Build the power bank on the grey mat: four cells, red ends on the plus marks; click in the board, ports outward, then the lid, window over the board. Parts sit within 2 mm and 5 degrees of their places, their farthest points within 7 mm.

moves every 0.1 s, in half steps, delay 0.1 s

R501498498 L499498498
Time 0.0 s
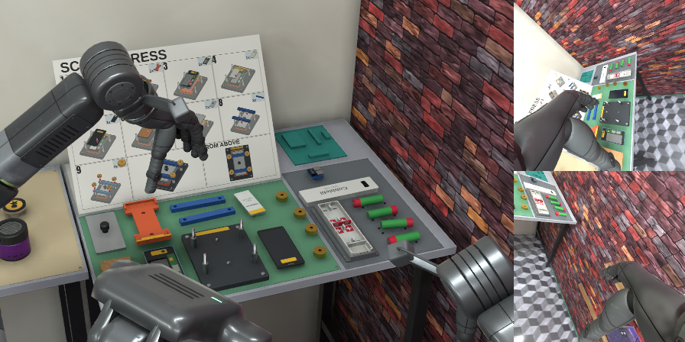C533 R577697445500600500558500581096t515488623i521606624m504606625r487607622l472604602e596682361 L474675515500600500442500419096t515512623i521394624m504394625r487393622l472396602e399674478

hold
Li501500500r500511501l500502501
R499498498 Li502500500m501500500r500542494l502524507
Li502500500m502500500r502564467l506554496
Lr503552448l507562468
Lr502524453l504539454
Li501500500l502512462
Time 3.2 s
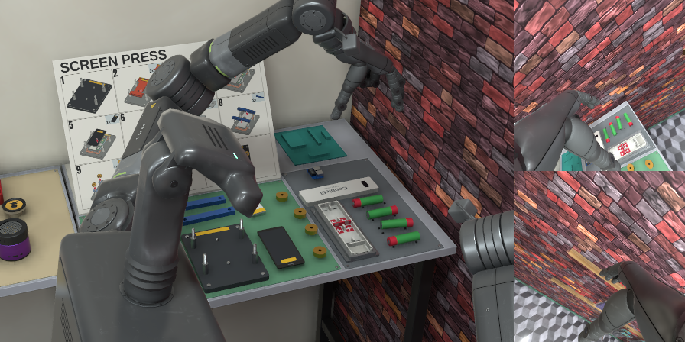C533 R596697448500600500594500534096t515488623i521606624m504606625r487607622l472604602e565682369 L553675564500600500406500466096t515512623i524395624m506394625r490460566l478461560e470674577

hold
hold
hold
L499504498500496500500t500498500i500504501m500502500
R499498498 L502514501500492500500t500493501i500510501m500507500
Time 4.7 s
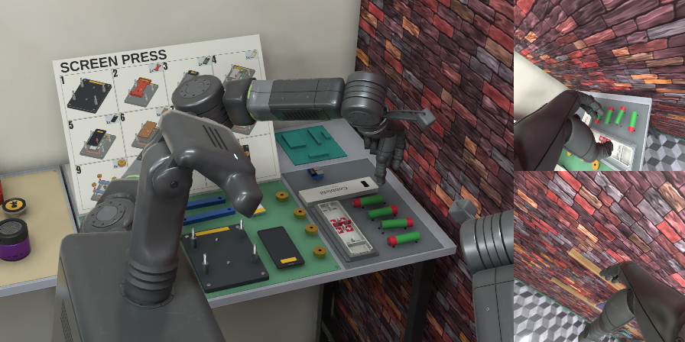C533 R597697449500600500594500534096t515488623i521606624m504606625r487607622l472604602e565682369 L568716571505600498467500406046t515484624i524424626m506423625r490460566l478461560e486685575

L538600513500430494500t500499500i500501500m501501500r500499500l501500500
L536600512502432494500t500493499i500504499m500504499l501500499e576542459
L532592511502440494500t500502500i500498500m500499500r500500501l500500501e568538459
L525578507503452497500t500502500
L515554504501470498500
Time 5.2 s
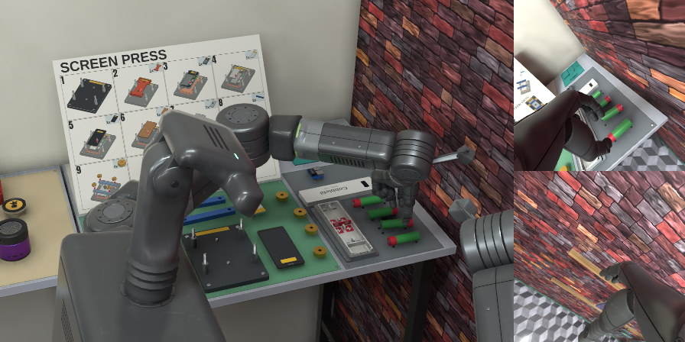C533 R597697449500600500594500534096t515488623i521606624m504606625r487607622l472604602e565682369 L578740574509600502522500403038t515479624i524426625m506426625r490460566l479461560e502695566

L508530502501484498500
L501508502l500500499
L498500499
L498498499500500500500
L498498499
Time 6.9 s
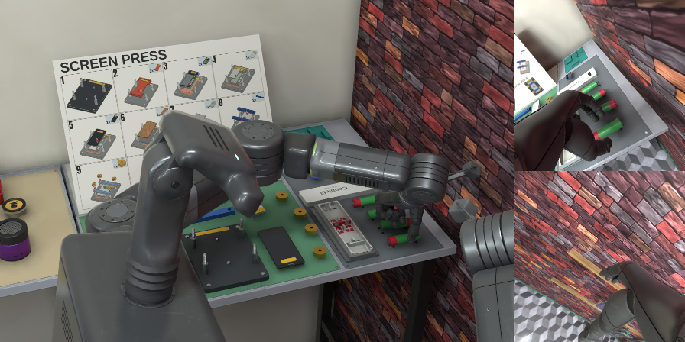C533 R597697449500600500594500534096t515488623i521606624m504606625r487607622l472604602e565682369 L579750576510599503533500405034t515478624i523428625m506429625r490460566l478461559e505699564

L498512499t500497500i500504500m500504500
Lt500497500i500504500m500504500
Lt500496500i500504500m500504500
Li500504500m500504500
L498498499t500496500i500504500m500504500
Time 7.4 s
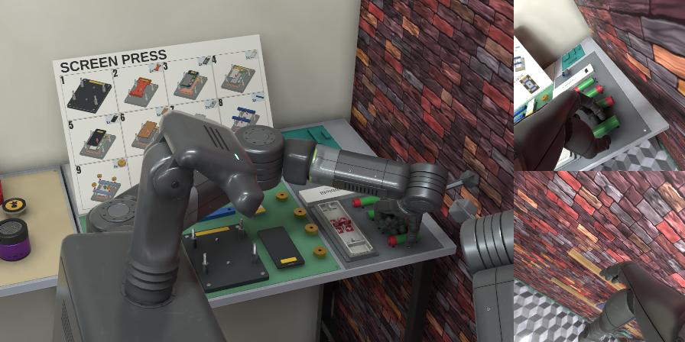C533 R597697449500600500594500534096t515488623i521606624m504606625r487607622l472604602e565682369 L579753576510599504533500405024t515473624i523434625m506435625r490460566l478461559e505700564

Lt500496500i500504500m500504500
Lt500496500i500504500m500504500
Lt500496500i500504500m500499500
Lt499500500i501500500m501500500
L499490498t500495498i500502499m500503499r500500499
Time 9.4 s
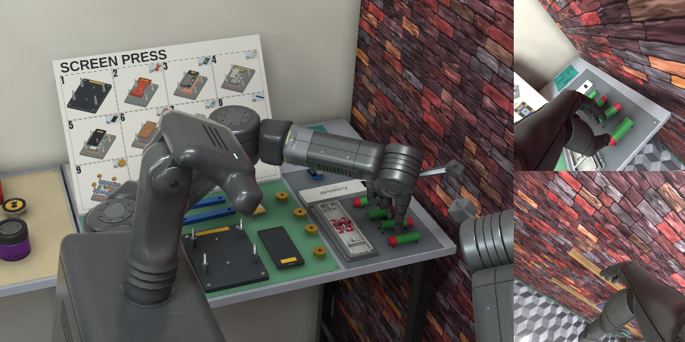C533 R597697449500600500594500534096t515488623i521606624m504606625r487607622l472604602e565682369 L576743576510599503511502401032t515477625i524431626m506429625r490460566l479461560e497695570

L523516494496460499500
L516512494498468499500
L509506498498480499500
L502500499
L498498499501496498500
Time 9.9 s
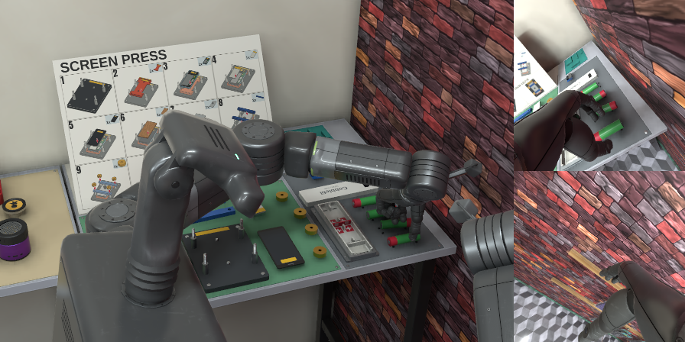C533 R597697449500600500594500534096t515488623i521606624m504606625r487607622l472604602e565682369 L580747576510599503533500406042t515482625i524425626m506425625r490460566l479461560e505698564

hold
hold
L498506499500502500500t500496500i500503500m500501500
L498514501t500493500i500506500m500505500
L498528501499504502500t500493500i500506500
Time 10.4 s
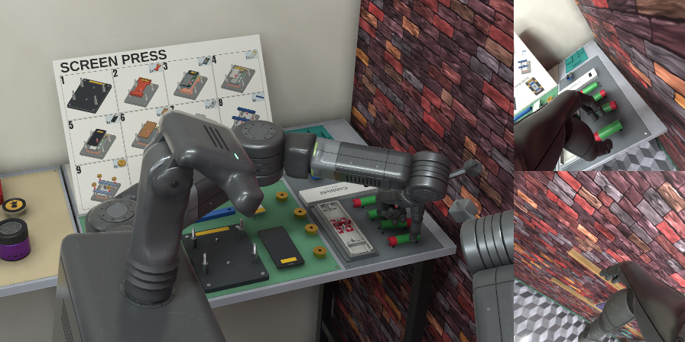C533 R597697449500600500594500534096t515488623i521606624m504606625r487607622l472604602e565682369 L580748576510599504533500406037t515479625i524427626m506426625r490460566l479461560e505698564

L498532501t500494500i500506500m500505500
L498526499t500495500i500507500m500505500
L498512499t500495500i500507500m500505500
Lt500495500i500507500m500505500
Lt500495500i500507500m500505500
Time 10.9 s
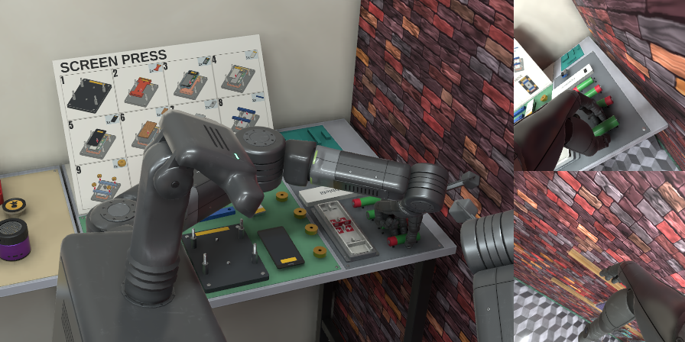C533 R597697449500600500594500534096t515488623i521606624m504606625r487607622l472604602e565682369 L579753576509600503532500405019t515470625i524437626m506434625r490460566l479461560e505701564

Lt500495500i500502500m500505500
Lt500499500m500505500
Li499501499m500506500
Lt500494498i499506498m500502499r500500499
Lt501487497i499509498m500503498r500500498l500500498
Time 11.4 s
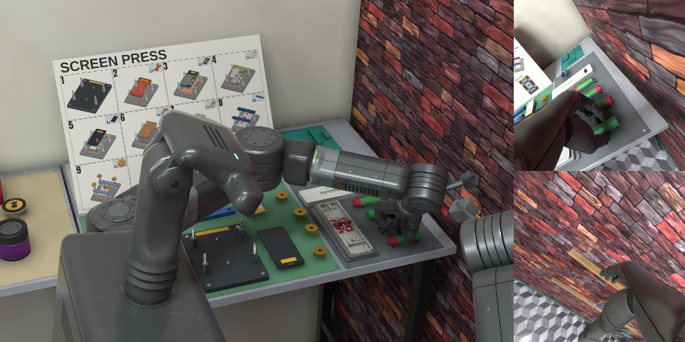C533 R597697449500600500594500534096t515488623i521606624m504606625r487607622l472604602e565682369 L579753576509600503532500405015t515469625i524439626m506439626r490460566l479461560e505701564

L499498498t501482494i499510497m500505496r500500497l501500497
L499492498i498510497m500506497r500500497
L499484498r500500497l501499497e502488499
L496466499501502498500m499507497r500500497e499478502
L494452500502508501500t502484495r500500497l500500498
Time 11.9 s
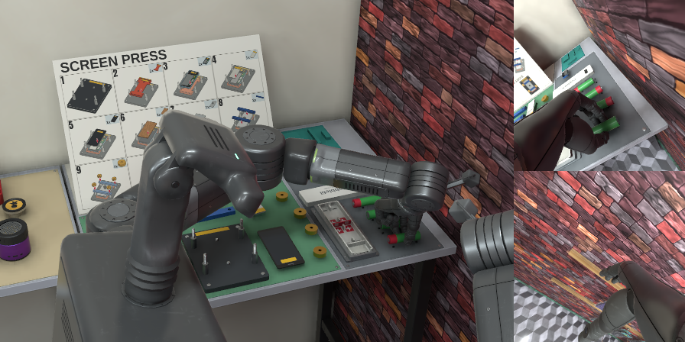C533 R597697449500600500594500534096t515488623i521606624m504606625r487607622l472604602e565682369 L580751576510599503531500405013t515467624i524439626m507438625r490460562l479460556e505699564

L485448502502520501500r500500497l500500498
L479458502504534501500
L469474506506550502500r500499497l500499498
L463488506508564502500
L459496507508572500500
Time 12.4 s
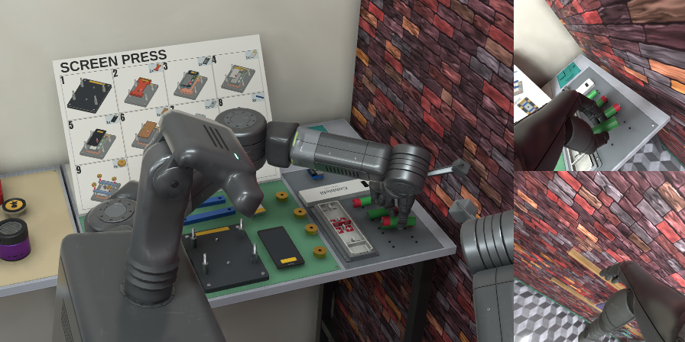C533 R597697449500600500594500534096t515488623i521606624m504606625r487607622l472604602e565682369 L574743577510599504499504400013t514467624i524439626m506438625r490459558l479460553e493695572

L457496504506574500500t503484495r500499499l500499498e397496548
L455496504507574498500e393498540
L457496504507574498500e391502533
L457498506507574496500r499499499e387508526
L457500506507574496500
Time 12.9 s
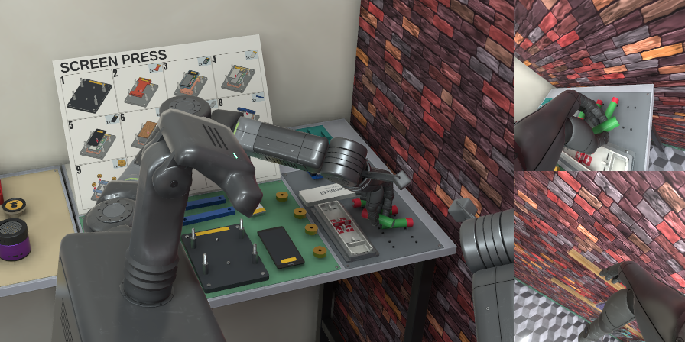C533 R597697449500600500594500534096t515488623i521606624m504606625r487607622l472604602e565682369 L564742578514599503440511421013t515467625i524439626m506439625r490458557l478459551e466695582

L457502506505572495500
L459508505505568495500
L468516503504558495500
L476522504502544494500
L485518502501526496500
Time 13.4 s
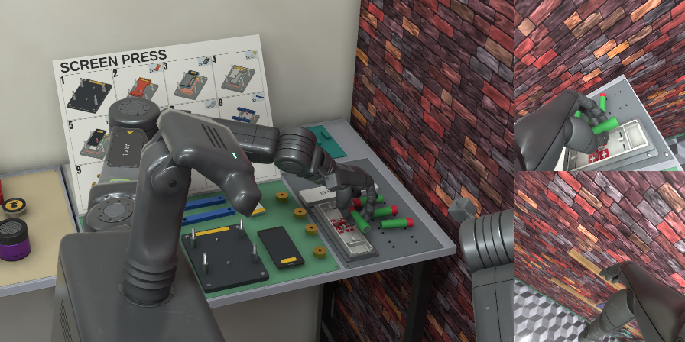C533 R597697449500600500594500534096t515488623i521606624m504606625r487607622l472604602e565682369 L555746580518598499409517462013t515467625i524439626m506439625r490458556l478459551e446698583

L492512500501512498500
hold
hold
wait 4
L499498496
hold
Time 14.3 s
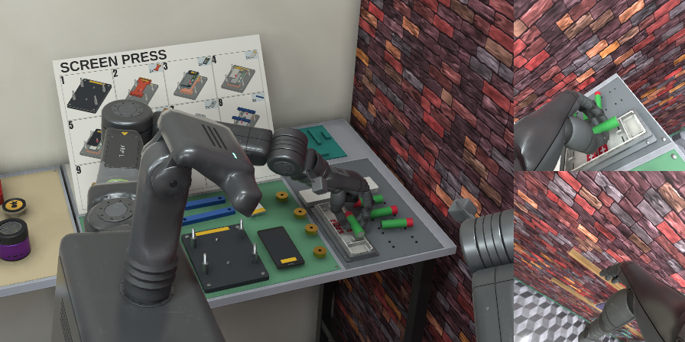C533 R597697449500600500594500534096t515488623i521606624m504606625r487607622l472604602e565682369 L555748580519598498407517467013t515467625i524439626m506439625r490458556l478459551e444698583

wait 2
L500498500
L500500500498498499500
L500506500496496499500
L498510499496496499500
L498508499
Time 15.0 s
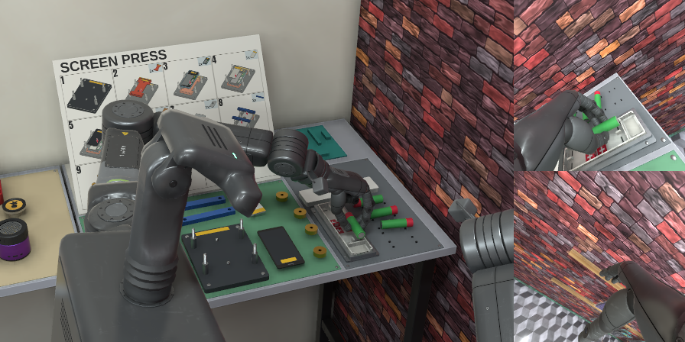C533 R597697449500600500594500534096t515488623i521606624m504606625r487607622l472604602e565682369 L555749580519598497408517465013t515467625i524439626m506439625r490458556l478459551e444699583

L499504498
hold
hold
hold
L499494498t502488497i499508498m500505498r500499500
L501490498t501496499i500503499m500502499
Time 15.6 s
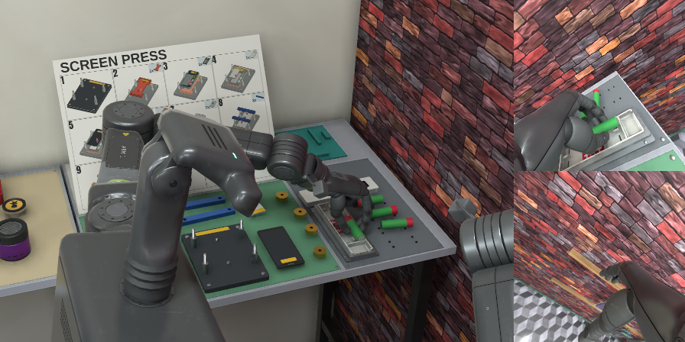C533 R597697449500600500594500534096t515488623i521606624m504606625r487607622l472604602e565682369 L555750580520598496408517465013t515467625i524439626m506439625r490458556l478459551e444699583

L500482500t500501500i500499500m500499500r500501500
L504476501501500502500t500501500i500498500m500498500r500501500
L513474504504500507500t500501500i499498500m500498500
L524474503505502512500t500502500i500497500m500497500
L530482504506502516500t500505500i500493500m500494500r500501502l500501501
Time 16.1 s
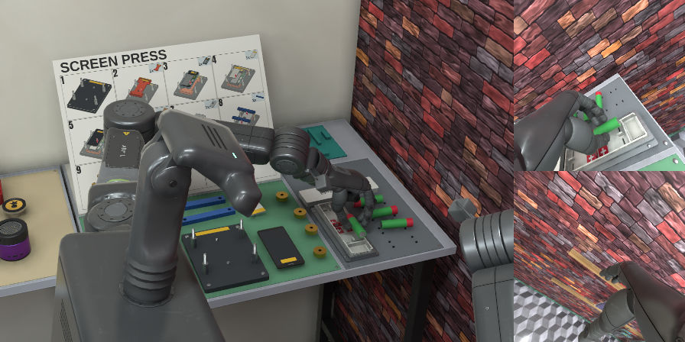C533 R597697449500600500594500534096t515488623i521606624m504606625r487607622l472604602e565682369 L556746581517599498407515465017t515469625i524437626m506436625r490458556l478459551e448698583

L529488506507502519500t500510499i500489499m500489500r500501504l500501503e558484500
L522494504506502514500t500511499i500489499m500489500l501502506
L514498502504502509500m500494500r500500506
L504506501t500504500i500497500m500498500
L502514501502500501500r500500504l500500502
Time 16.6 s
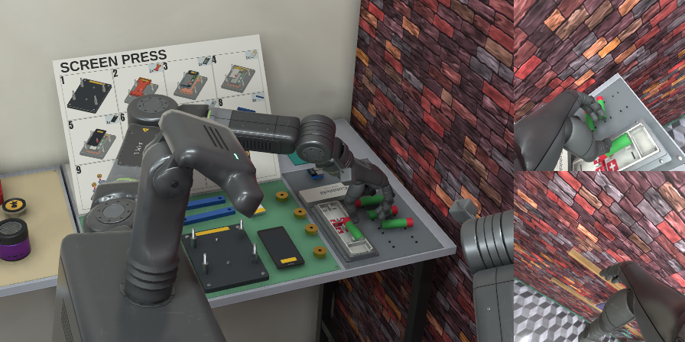C533 R597697449500600500594500534096t515488623i521606624m504606625r487607622l472604602e565682369 L562745582505600501406505468042t515481624i524425625m506424625r490460562l479461556e458696583

L498520499l500500502
L499524498r500500502
L499528498l500500502
L498534499t501499500
L499532502t502496500
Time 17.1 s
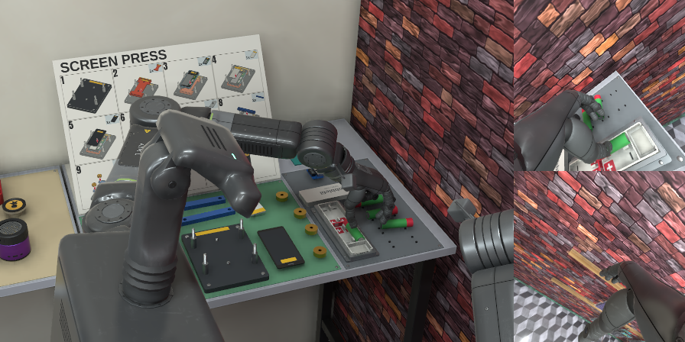C533 R596697448500600500594500534096t515488623i521606624m504606625r487607622l472604602e565682369 L562748582505600502406505467047t513487624i524424625m506424625r490459566l478461559e458697583

L499530502t503493501
Lt504492501
Lt504491501
Lt505490501
Lt505489501
Lt506488501
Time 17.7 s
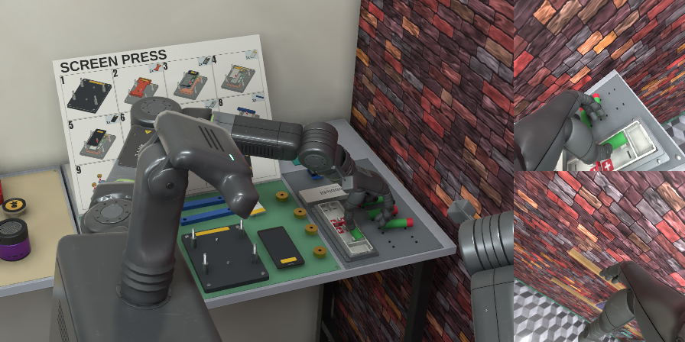C533 R596697448500600500594500534096t515488623i521606624m504606625r487607622l472604602e565682369 L562749582504600502406504467047t513486624i524424625m506424625r490459566l478461560e459697583

L499526502t506488500
L501520502t506487500
L501504504501498498500t506487500
L502480507501492498500t506487499
L504466514501480496500t506487499
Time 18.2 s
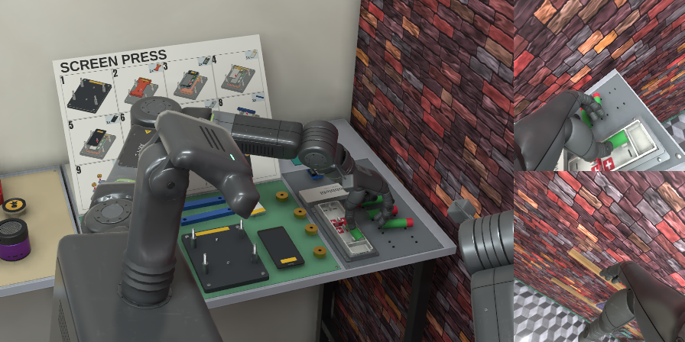C533 R597697449500600500594500534096t515488623i521606624m504606625r487607622l472604602e565682369 L561747582503600502406503466042t517482625i524424625m506424625r490459566l478461560e459697583

L507460521501462496500
L502470528501444498500t498504500e526486497
L502480536500430500500t496509500e543482494
L504492543499422502500t495509500
L506496545498418501500
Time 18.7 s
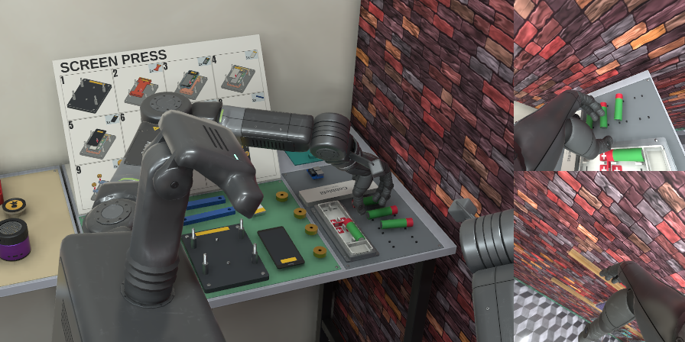C533 R597697449500600500594500534096t515488623i521606624m504606625r487607622l472604602e565682369 L563742591502600503432504426040t516480624i524424625m506424625r490459566l478461560e466693582

L506500545498418501500
L506500545498418501500
L506500545499418502500e582494474
L504502545499418502500e580494469
L503510540500426500500
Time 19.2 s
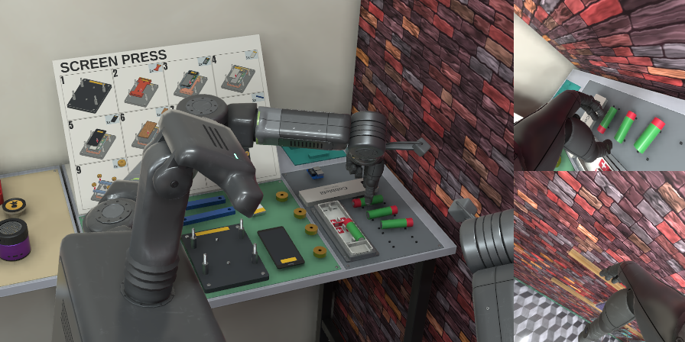C533 R597697449500600500594500534096t515488623i521606624m504606625r487607622l472604602e565682369 L565742602500600501496501400042t515482624i524424625m506424625r490459566l478461560e483692577

L503520532498438499500
L502526521498456499500
L501518513500474500500
L498508506
hold
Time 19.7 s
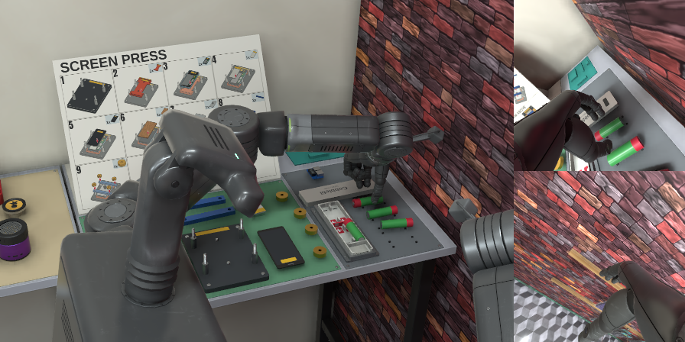C533 R597697449500600500594500534096t515488623i521606624m504606625r487607622l472604602e565682369 L565747608500600500530500405042t515482624i524424625m506424625r490459566l478461560e494695572

L498498499500500500500
hold
hold
L499504498t500497500i500503500m500503500
L498512499t500495500i500505500m500505500
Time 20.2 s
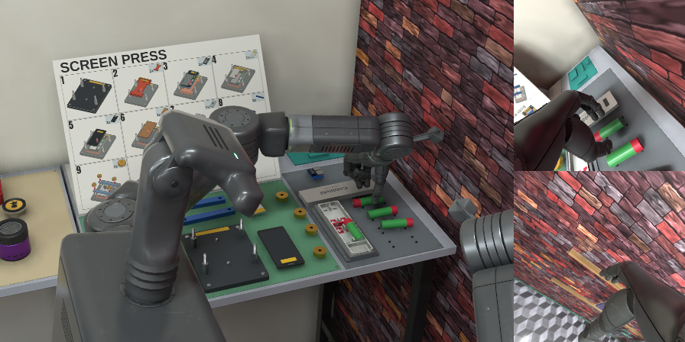C533 R597697449500600500594500534096t515488623i521606624m504606625r487607622l472604602e565682369 L565748608500600500530500405041t515481624i524425625m506425625r490459566l478461560e494695572

L500522500t500495500i500505500
L500528500t500496500i500505500m500505500
L499522498t500496500i500505500m500505500
L499510498i500505500m500505500
L498500499t500496500i500505500m500505500
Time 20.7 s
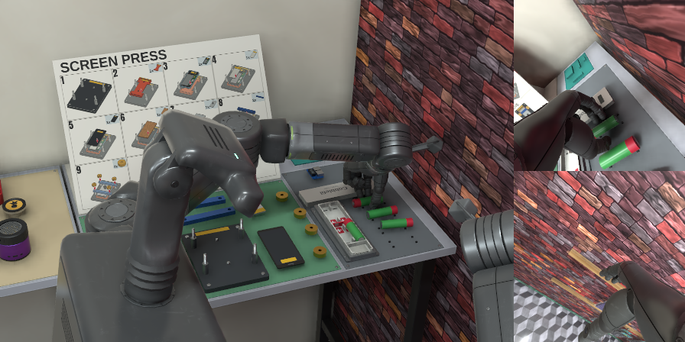C533 R597697449500600500594500534096t515488623i521606624m504606625r487607622l472604602e565682369 L566753608500600500530500405026t515475624i524433625m506433625r490459566l478461560e494698572

Lt500496500i500505500m500505500
Lt500496500i500505500m500505500
L499498498t500496500i500506500m500505500
Lt500496500i500506500m500505500
Lt500499500i500501500m500500499
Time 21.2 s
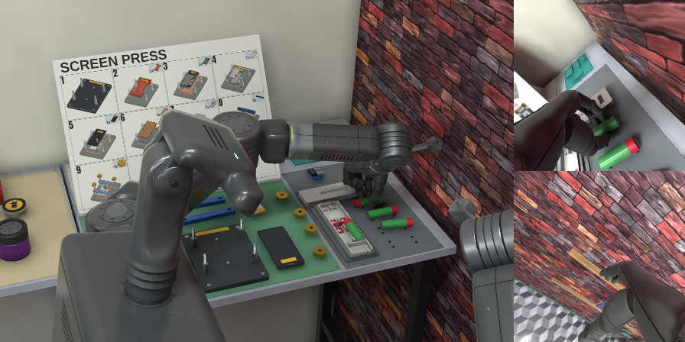C533 R597697449500600500594500534096t515488623i521606624m504606625r487607622l472604602e565682369 L565753608500600500530500405016t515470624i524440626m506439626r490459566l478461560e494698571

Lt500495499i499503499m500503499l501500499
Lt501490497i499505497m500505497r500500497l501500497
L499492498t501486496i498508497m500508497
L499484498r500500497
L497464497502504501500i499508498m499508497r500500497l501500498
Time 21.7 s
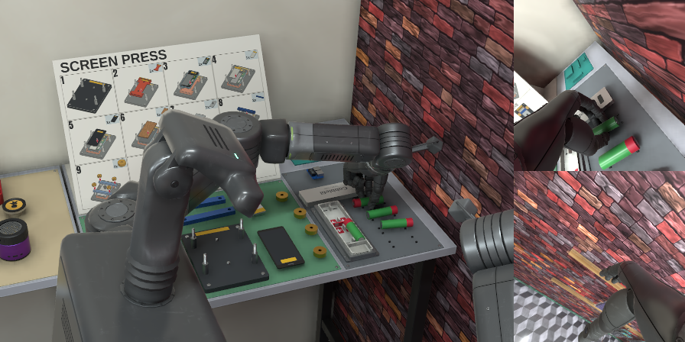C533 R597697449500600500594500534096t515488623i521606624m504606625r487607622l472604602e565682369 L566752608500600500530500405014t515469624i523440625m507440625r490460563l479461557e494698571

L495450495502508501500t501486496i499508498l501499498
L492448485502518499500r500500497l501499498e475472514
L486458475504532501500r500500497l500500498
L479472463506550502500
L476486454506564500500m500506498r500499497l500500498
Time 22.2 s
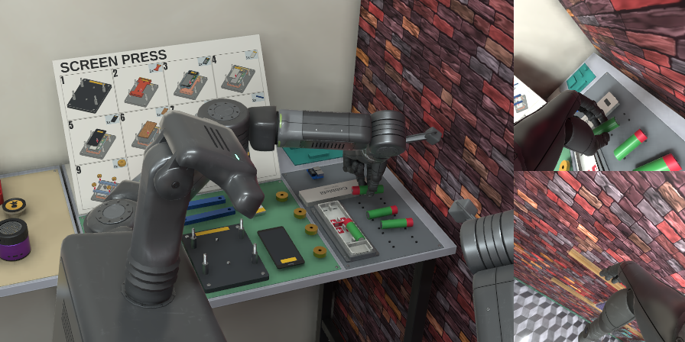C533 R597697449500600500594500534096t515488623i521606624m504606625r487607622l472604602e565682369 L563743604499600503509503400014t515469624i524441626m506440625r490460559l479460554e486693576

L473494449506570500500
L472498446508574500500
L472498446509574498500t502486496r500499498l500499499e413502521
L470498446507576496500e410502516
L472496446505574495500
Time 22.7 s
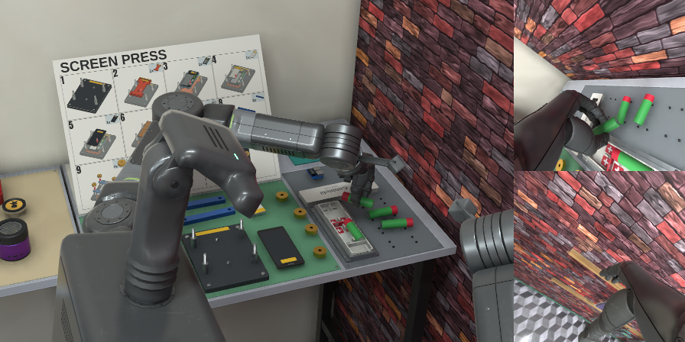C533 R597697449500600500594500534096t515488623i521606624m504606625r487607622l472604602e565682369 L557742592504599509449510415014t515469624i524441626m506440625r490458556l479459552e464693582

L470500446505574495500r499499499l500499499
L471504448505572495500
L474508453504568495500
L477516462504556495500
L483522472502540494500
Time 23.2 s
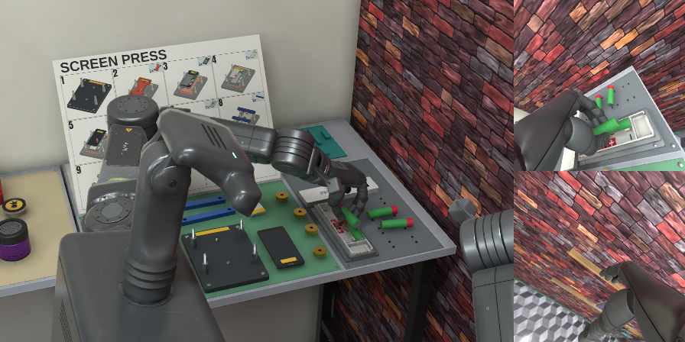C533 R597697449500600500594500534096t515488623i521606624m504606625r487607622l472604602e565682369 L551744580514599509411516457014t515469624i524441626m506440625r490457556l478458551e445697583

L490520483501524498500
L496512491
L499504496498504499500
hold
hold
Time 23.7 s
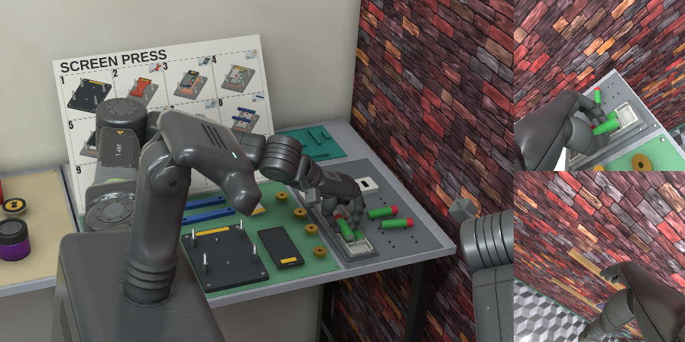C533 R597697449500600500594500534096t515488623i521606624m504606625r487607622l472604602e565682369 L550748578516598507407518468014t515469624i524441626m506440625r490457556l478458551e441698583

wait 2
L500498500500498500500
L501500498500494500500
L501502498500494500500
L501504498498494499500
hold
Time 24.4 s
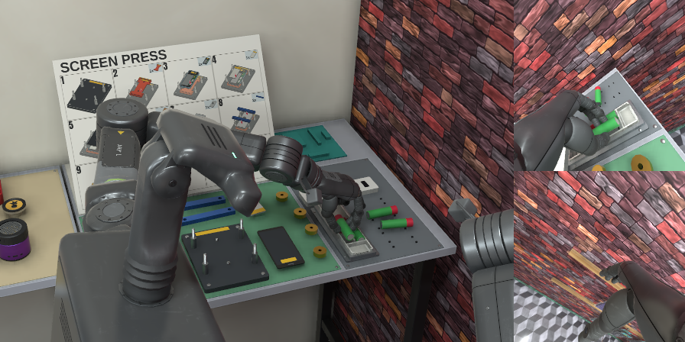C533 R597697449500600500594500534096t515488623i521606624m504606625r487607622l472604602e565682369 L550748578516598507408517465014t515469624i524441626m506440625r490457556l478458551e442698583

L499502498500498500500
L499500498
hold
hold
L498496499t501493498i499503499m500503499
L500494500t500499500i500499500m500501500
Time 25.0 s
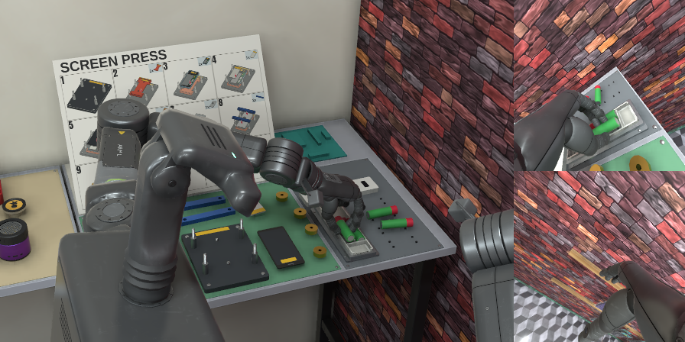C533 R597697449500600500594500534096t515488623i521606624m504606625r487607622l472604602e565682369 L550749578516598507408517464014t515469624i524441626m506440626r490457556l478458551e442698583

L500486500t500501500m500499500
L504480499499500502500t500501500i500498500m500498500
L512478501498502506500t500502500i500498500m500497500
L521480506495504509500t500504500i500495500m500495500r500501502l500501501
L529486508494506513500t500509500i500489500m500490500r501503503
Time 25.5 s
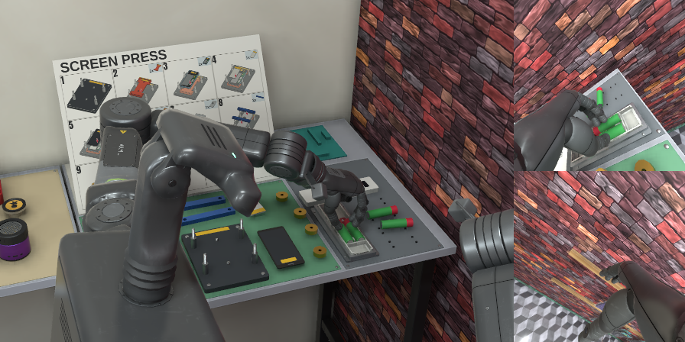C533 R597697449500600500594500534096t515488623i521606624m504606625r487607622l472604602e565682369 L552745579513599505407514465020t515472625i524438626m506436626r490458556l478458551e445697583

L528490510494506513500t500511500i500487500m500488500r500502506l501502505
L521496506497504510500t500507500r500501504l501501504
L512498503498502506500r500500503l501502504e523490500
L504506499r500499504l501502503
L501514498r500500504l501501503
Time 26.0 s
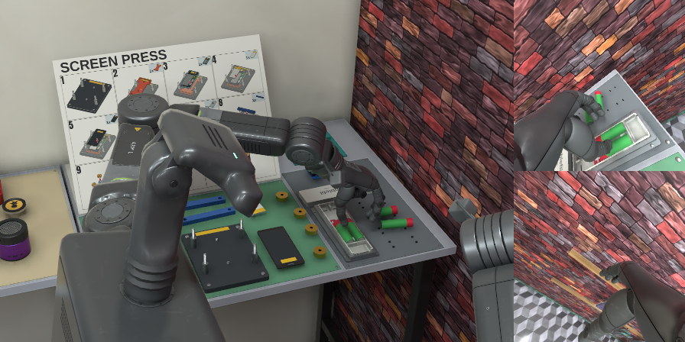C533 R597697449500600500594500534096t515488623i521606624m504606625r487607622l472604602e565682369 L557745580505600502406505467042t515482625i524425626m507425626r490460562l479462556e453695583

L499520498
L498524499r500500502
L498528499t501500500l500499501
L498534499
L498538499
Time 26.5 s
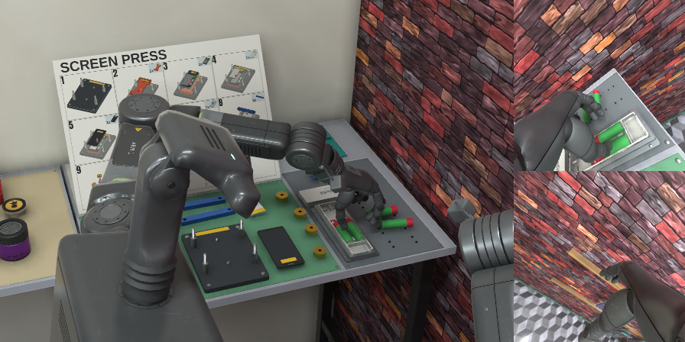C533 R596697448500600500594500534096t515488623i521606624m504606625r487607622l472604602e565682369 L557747580506600502406506467043t513483624i524425626m507425626r490460566l479461559e453695583

L498540501
Lt504498501
hold
Lt505495501
Lt506492501
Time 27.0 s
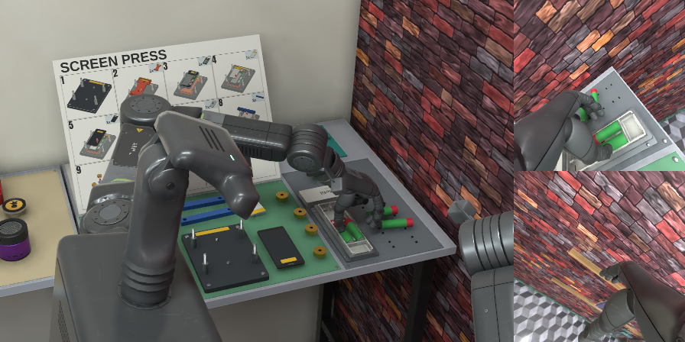C533 R596697448500600500594500534096t515488623i521606624m504606625r487607622l472604602e565682369 L557749580504600501406504467047t513487624i524425626m507425626r490460566l479461559e454696583

Lt506491501
L499526504t506490501
L499520504t506489500
L501506504501498498500t506488500
L503486503501494498500
L511470505501484496500t505488500
L519460505499470496500t503489499
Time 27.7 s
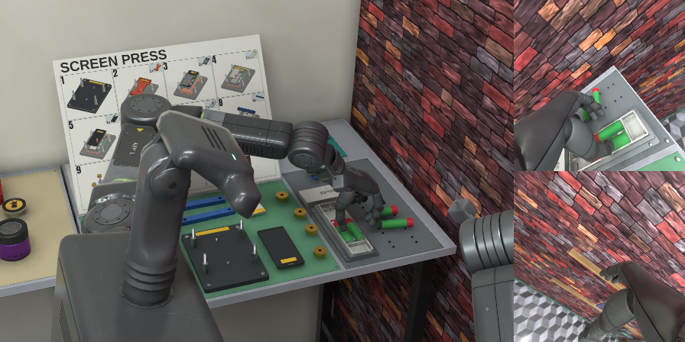C533 R597697449500600500594500534096t515488623i521606624m504606625r487607622l472604602e565682369 L557746581504600501407504463038t518478625i524425626m507425626r490460566l479461559e454695583

L525466507499452498500t498501500
L531480509497438497500t496506500e562480493
L537490510495428496500t496507500
L538496513495424496500
L540498513495424496500
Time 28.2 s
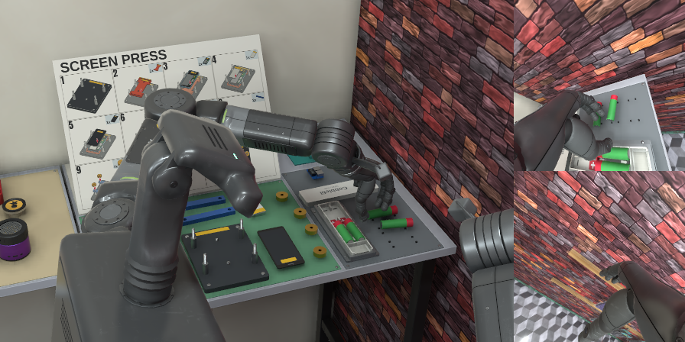C533 R597697449500600500594500534096t515488623i521606624m504606625r487607622l472604602e565682369 L565742584505600500438503422041t515481625i524425626m507425626r490460566l479461559e469692581

L540498513497424497500
L538500513497424497500
L536504512497426495500e594494460
L532512511497432495500
L527520508499444496500
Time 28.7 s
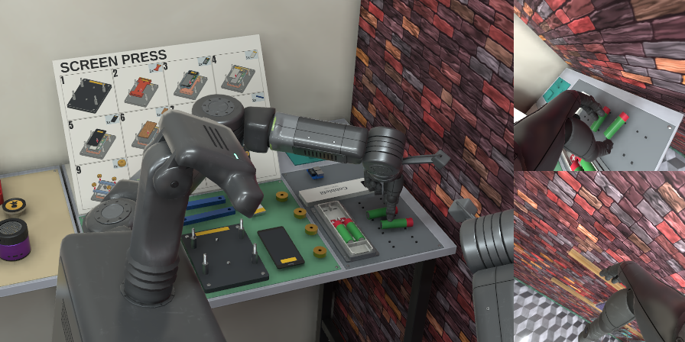C533 R597697449500600500594500534096t515488623i521606624m504606625r487607622l472604602e565682369 L575743587509600500496501400042t515482625i524425626m507425626r490460566l479461559e491691573

L519524505499460498500
L512516503501478498500
L502508501
L498502499501498498500
hold
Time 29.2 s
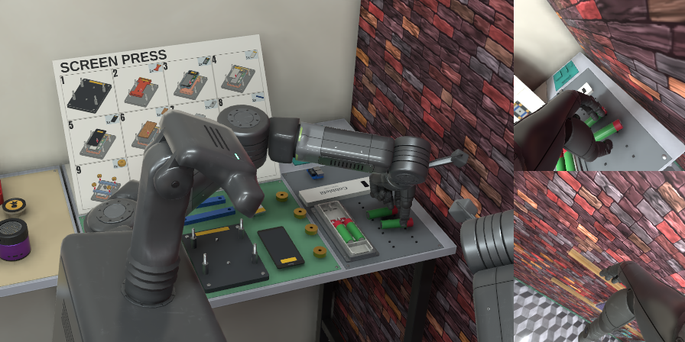C533 R597697449500600500594500534096t515488623i521606624m504606625r487607622l472604602e565682369 L578747588510599502516500401042t515482625i524425626m507425626r490460566l479461559e498693569

L500498500500500500500
hold
L499498498
Lt500496500i500504500m500504500
L496502499t500494500i500506500m500506500
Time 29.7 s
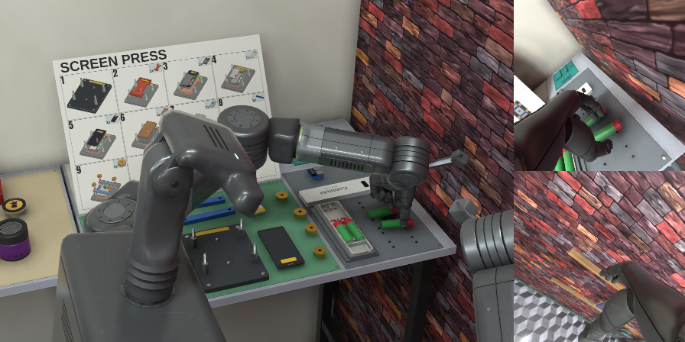C533 R597697449500600500594500534096t515488623i521606624m504606625r487607622l472604602e565682369 L578747588510600502516500401041t515481625i524426626m507425626r490460566l479461559e498694569

L498510499500502500500i500506500m500506500
L498524499t500495500i500506500m500506500
L498530499t500496500i500506500m500506500
L498524499501500498500t500496500i500506500m500506500
L498510499t500495500i500506500m500506500
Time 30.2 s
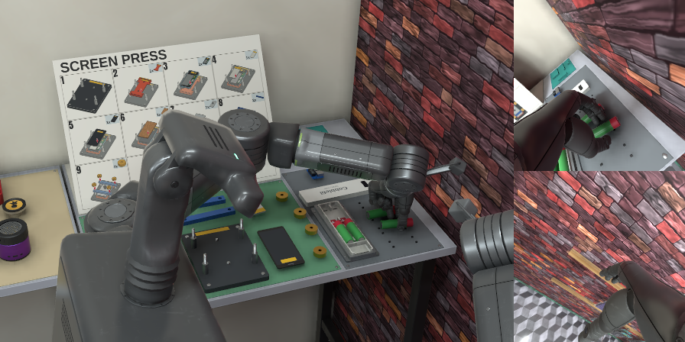C533 R597697449500600500594500534096t515488623i521606624m504606625r487607622l472604602e565682369 L578753588510599502515500401023t515473625i524435626m506435626r490460566l479461559e498696569

Lt500495500i500506500m500506500
Lt500495500i500507500m500506500
Lt500498500i500501499m500507499
Lt500495498i499504498m500503498
Lt501489496i499506497m499504497r500500497l500500498
